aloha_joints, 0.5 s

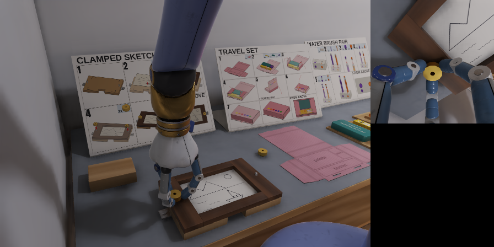R joints -62 31 -48 124 37 40 158, 406 135 48, 1 0 -100, -98 -19 -1, 21, tips 0 -18 146, 16 10 146, -16 9 146. Torso joints 492. Base. Camera 61 313 396, 78 -46 -43, -50 -86 1
[-1.086, 0.537, -0.841, 2.171, 0.640, 0.691, 2.753, 0.15, 0.000, -0.018, 0.146, 0.016, 0.010, 0.146, -0.016, 0.009, 0.146, 0.492, 0.000, 0.000, 0.000]

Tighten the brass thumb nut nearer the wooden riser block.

[-1.143, 0.572, -0.916, 2.173, 0.708, 0.719, 2.858, 0.23, 0.000, -0.025, 0.147, 0.021, 0.013, 0.146, -0.022, 0.012, 0.147, 0.492, 0.000, 0.000, 0.000]
